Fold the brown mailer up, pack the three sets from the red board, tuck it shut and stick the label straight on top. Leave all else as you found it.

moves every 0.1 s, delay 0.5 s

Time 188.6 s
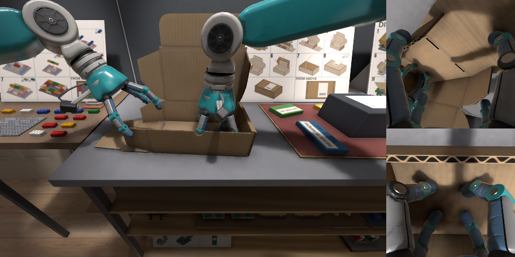C535 R512557324501600500433501574046t500467621i527500621m500527621r474500621e577483299 L466546329555583497417556505108t500565623i570500623m500443623r428500623e388507277 E500536

Lt500494500
Lt500494500i499500500
Lt500503500i492500502m500507499r507500501
Lt500495500i477500505m500520497r522500502
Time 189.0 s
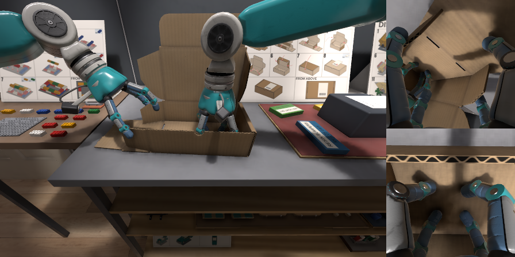C535 R512557324501600500433501574046t500467621i527500621m500527621r474500621e577483299 L467546329557582497418557505092t500556624i572500623m500451623r441500623e388507277 E500536

L500501501t500483499i460500504m500533492r538500499
Lt500475496i453500499m500535487r543500494
Lt500482497i462500497m500523491
Lt500479492i466500483m500520491r529500485
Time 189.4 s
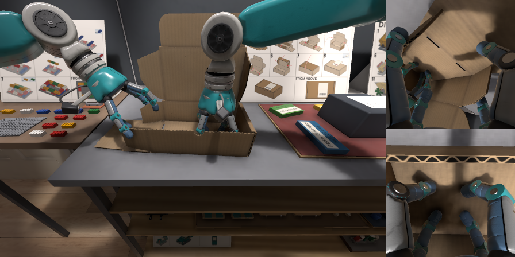C535 R512557324501600500433501574046t500467621i527500621m500527621r474500621e577483299 L467546329557582497418557505084t500549624i571500623m500452623r436500623e388507277 E500536

Lt500511502i512500496m500471510r482500502
Lt500524504i533500499m500459512r461500505
Li542500502r466500506
Li533500498
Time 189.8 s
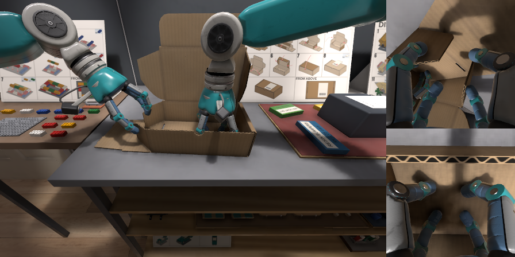C535 R512557324501600500433501574046t500467621i527500621m500527621r474500621e577483299 L466546329557582497418557505031t500531621i533500627m500486614r473500623e388507277 E500536

Li520500497r494500500
Li500500501
Li489500503r498500500
Li487500503
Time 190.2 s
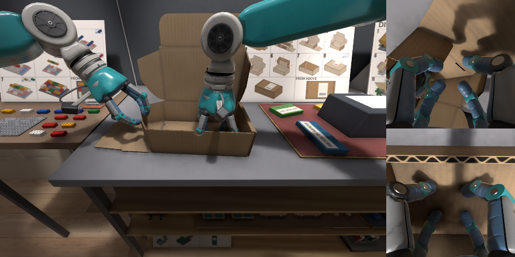C535 R512557324501600500433501574046t500467621i527500621m500527621r474500621e577483299 L466546329557582497418557505062t500540623i539500622m500465623r460500623e388507277 E500536

Li489500502
Li492500501
Li494500500r500500499
Li495500500r501500500
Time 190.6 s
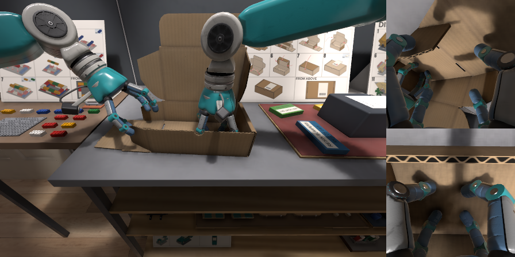C535 R512557324501600500433501574046t500467621i527500621m500527621r474500621e577483299 L467546329557582497418557505081t500547623i559500621m500453623r451500623e388507277 E500536

Lr501500500
hold
Lr501500500
hold
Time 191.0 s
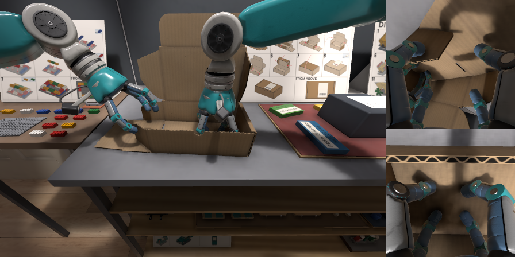C535 R512557324501600500433501574046t500467621i527500621m500527621r474500621e577483299 L467546329557582497418557505081t500547623i548500624m500453623r450500623e388507277 E500536

L504500502
L512500502i499500500
L519500502499500497500r501500501
L521500501499500493500
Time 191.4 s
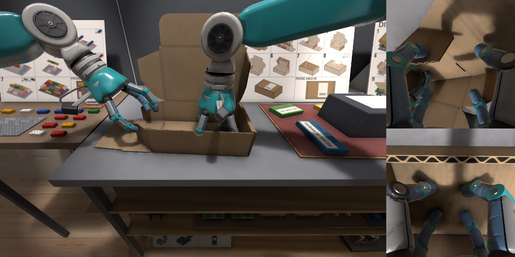C535 R512557324501600500433501574046t500467621i527500621m500527621r474500621e577483299 L467546329557582497418557505081t500547623i546500623m500453623r452500623e388507277 E500536

L520500501499500491500t500504500i505500500m500496500r496500501
L517500500499500491500i507500500r495500500
L513500500500500493500i508500499r495500499
L510500500500500496500i506500499r496500499
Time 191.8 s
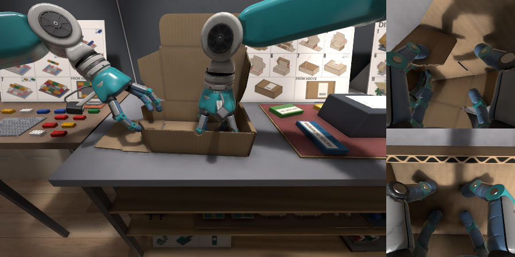C535 R512557324501600500433501574046t500467621i527500621m500527621r474500621e577483299 L471546329558581497419558505081t500547623i545500623m500453623r453500623e390508278 E500536

L509500500i505500499r496500499
L509500500499500499500
L509500500r499500500
L510500500500500499500
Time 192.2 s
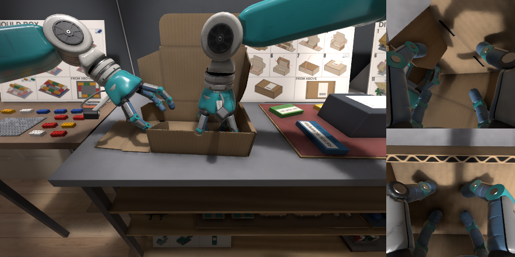C535 R512557324501600500433501574046t500467621i527500621m500527621r474500621e577483299 L478546329568574496426568504088t500551623i549500623m500449623r450500624e393512278 E500536

L511500500500499499500r501500500
L511500500
L510500501500500499500i502500501e505498503
L510500501
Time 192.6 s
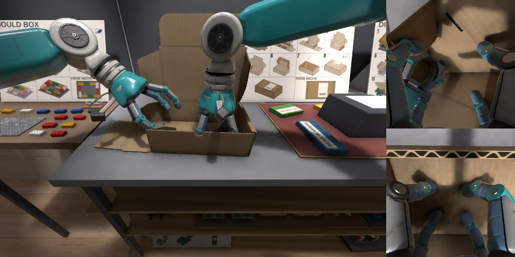C535 R512557324501600500433501574046t500467621i527500621m500527620r474500621e577483299 L482546329569572496428569504089t500551623i552500623m500449623r448500623e396513278 E500536

L508500501
Li499500500
hold
hold
